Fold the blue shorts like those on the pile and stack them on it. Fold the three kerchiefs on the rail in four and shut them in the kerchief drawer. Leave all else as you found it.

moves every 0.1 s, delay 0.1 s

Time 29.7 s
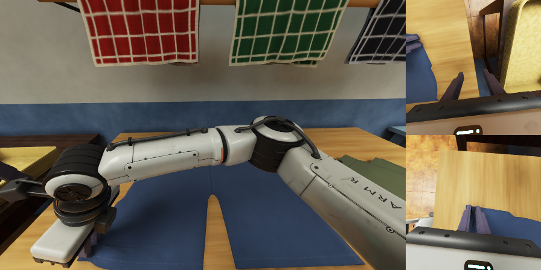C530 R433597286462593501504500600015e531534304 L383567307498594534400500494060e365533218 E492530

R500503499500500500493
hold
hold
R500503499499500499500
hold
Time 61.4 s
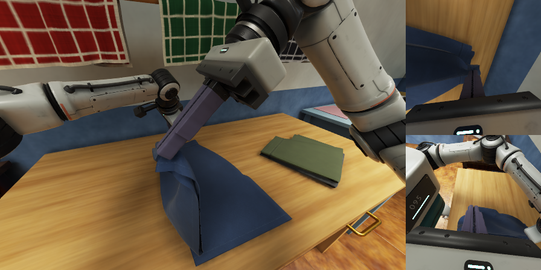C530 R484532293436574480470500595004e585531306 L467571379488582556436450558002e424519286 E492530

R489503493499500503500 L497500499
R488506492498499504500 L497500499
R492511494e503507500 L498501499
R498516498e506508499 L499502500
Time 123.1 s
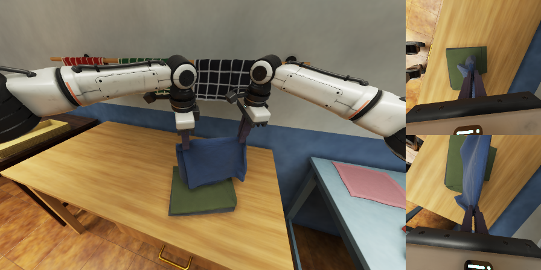C532 R535576364496597525481474595007e591528295 L483576353494597526480474594007e424517295 E500532

R491501523509501502500 L491501525509501501500
R491501523509501501500e496501501 L490501525509501502500
R492501523509501501500e496501501 L490501525509501502500
R491500523510501502500e496503502 L491501525509501501500
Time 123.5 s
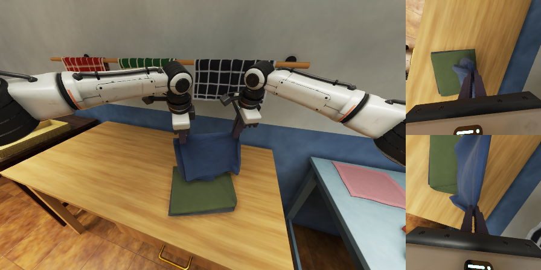C532 R531577374494592538483462591006e588530297 L478577364493592538483461591007e423518295 E500532

R491501523509501502500e494504503 L491501525509502501500
R492501523509501501500 L491501524509502502500
R491501523509501501500 L490500524509501502500
R491500523510501502500 L490500525509501501500
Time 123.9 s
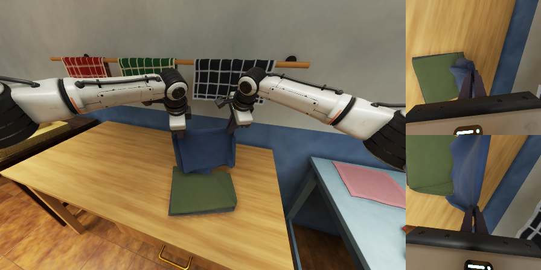C532 R527577384492586550485450585006e585531298 L474577375491586550486450585007e421519295 E500532

R492500522509501502500 L491500524509501501500e497502500
R494500517507500501500 L493500519508501501500e498500500
R496500512506500501500 L495499513506501501500
R498500506 L497500506
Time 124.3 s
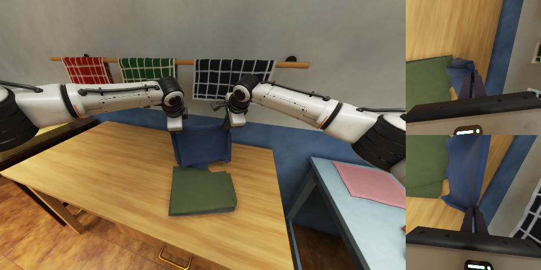C532 R524578393490580559487440579006e582533299 L470578385491580559488440579007e420521295 E500532

hold
L500499500
hold
hold
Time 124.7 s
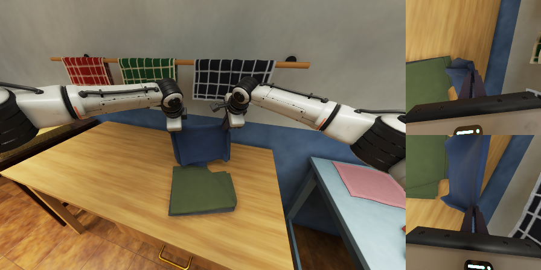C532 R523578394490579561488438578006e582534299 L470578386491579561488439578007e420521295 E500532

hold
hold
hold
hold
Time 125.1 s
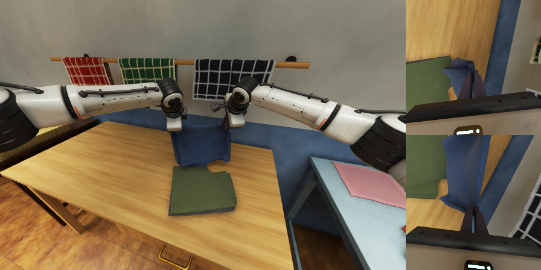C532 R523578394490579561488439578006e582534299 L470578386491579561488439578007e420521295 E500532

hold
hold
hold
hold
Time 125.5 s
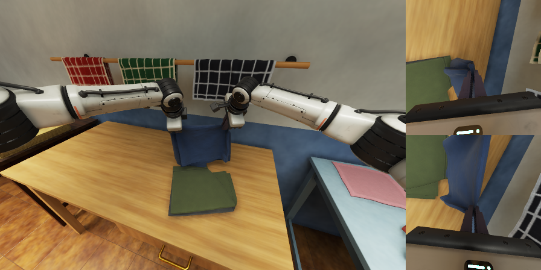C532 R523578394490579561488439578006e582534299 L470578386491579561488439578007e420521295 E500532

hold
hold
hold
hold
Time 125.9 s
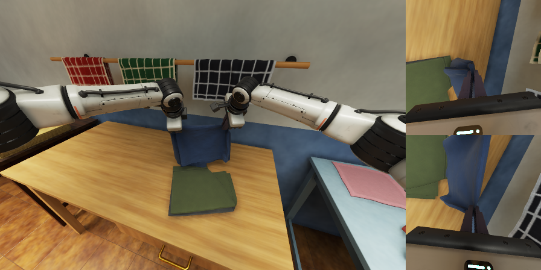C532 R523578394490579561488439578006e582534299 L470578386491579561488439578007e420521295 E500532

hold
hold
hold
hold
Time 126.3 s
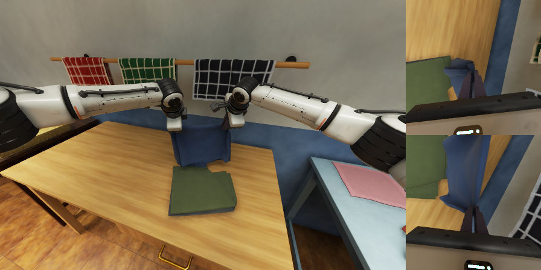C532 R523578394490579561488439578006e582534299 L470578386491579561488439578007e420521295 E500532

hold
hold
hold
hold
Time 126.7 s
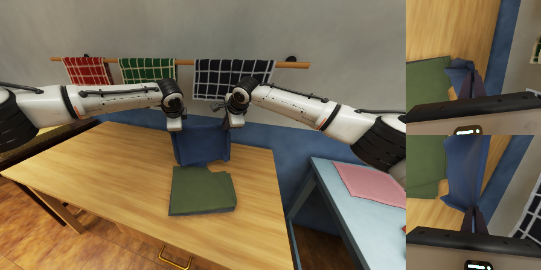C532 R523578394490579561488439578006e582534299 L470578386491579561488439578007e420521295 E500532

hold
hold
hold
hold
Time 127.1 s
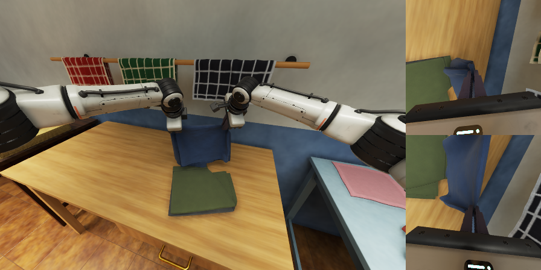C532 R523578394490579561488439578006e582534299 L470578386491579561488439578007e420521295 E500532

hold
hold
hold
hold
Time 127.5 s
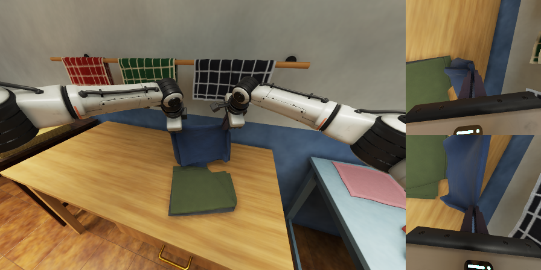C532 R523578394490579561488439578006e582534299 L470578386491579561488439578007e420521295 E500532

R500499504501501500500 L499500504502500500500
R500499509502501500500 L499500509503499500500
R499500514504500500500 L498500513504499501500
R499501517506500500500 L498500516505500501500
R499502518507500501500 L498501518507500501500
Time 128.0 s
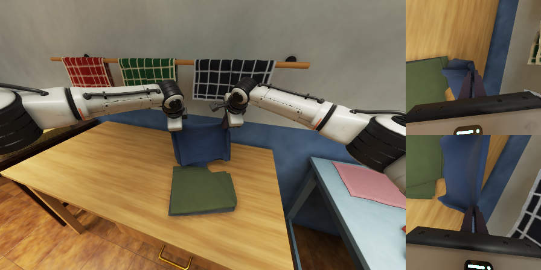C532 R523578397490577563488436576006e580535300 L470578389490577563488436576006e421522296 E500532

R499503517508500501500 L498503517508500501500
R500505513508501501500 L499506512508500501500
R500508507507501500500 L499507507508500501500
R500511500505500500500 L500511500
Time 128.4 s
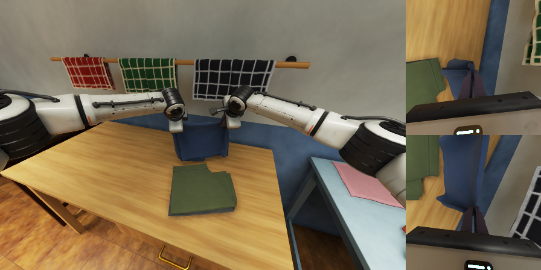C532 R522580404489570571490428569006e579538300 L469580396489570571489428569006e422525296 E500532

R501514495 L500514495
R502515493 L501515493e498503500
R501515492e507503498 L501515492e498502500
R501515491 L501514491
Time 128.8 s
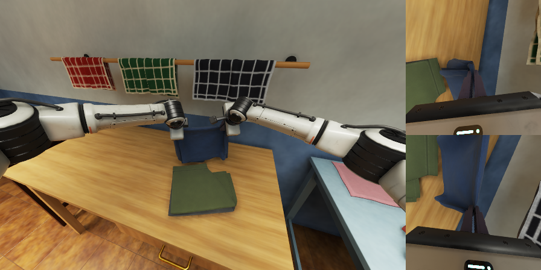C532 R523585403489567574490426566006e582541299 L469586395489567573490426566006e421527297 E500532

R502514491 L500514491
R501515490 L501515489
R501513489 L501513488
R502510486 L501510486
